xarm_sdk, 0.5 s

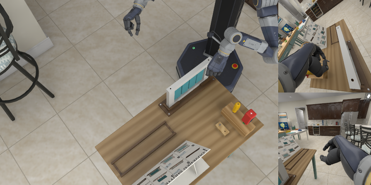R 500 -322 362, 63 46 -63, 78 -45 44, 9, tips 15 30 124, 15 64 125, 6 44 75, -10 40 66, -22 39 60. L 482 128 281, 8 -5 -100, -100 6 -8, 0, tips 17 -35 106, 19 -54 108, 7 -44 67, -10 -42 59, -22 -41 53. Base. Camera 1286 308 1779, -32 -27 -91, -51 86 -8
right.set_servo_cartesian([500.5, -322.0, 361.7, 145.0, -39.8, 83.9])
right.set_gripper_position(81)
right.move_thumb(14.8, 29.8, 124.1)
right.move_index(15.3, 64.2, 125.1)
right.move_middle(6.5, 43.5, 74.6)
right.move_ring(-9.9, 40.3, 66.1)
right.move_little(-21.6, 39.0, 59.7)
left.set_servo_cartesian([481.9, 127.8, 281.3, -175.4, -2.8, -93.5])
left.set_gripper_position(0)
left.move_thumb(17.1, -35.4, 105.8)
left.move_index(18.8, -54.3, 107.8)
left.move_middle(6.6, -43.6, 66.9)
left.move_ring(-9.7, -41.7, 59.3)
left.move_little(-21.8, -40.6, 53.5)
base.move(0.0, 0.0, 0.0)

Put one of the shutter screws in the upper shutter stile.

right.set_servo_cartesian([500.5, -322.2, 361.8, 145.0, -39.8, 83.9])
right.move_thumb(14.8, 29.6, 124.1)
right.move_index(15.1, 64.5, 125.1)
right.move_middle(6.4, 43.4, 74.6)
right.move_ring(-9.9, 40.3, 66.2)
right.move_little(-21.4, 39.1, 59.8)
left.set_servo_cartesian([400.4, 85.4, 282.4, -180.7, 0.3, -110.7])
left.set_gripper_position(3)
left.move_thumb(17.4, -38.7, 104.2)
left.move_index(18.9, -51.7, 106.0)
left.move_middle(6.5, -43.7, 66.8)
left.move_ring(-9.8, -41.1, 60.0)
left.move_little(-21.6, -40.6, 53.4)
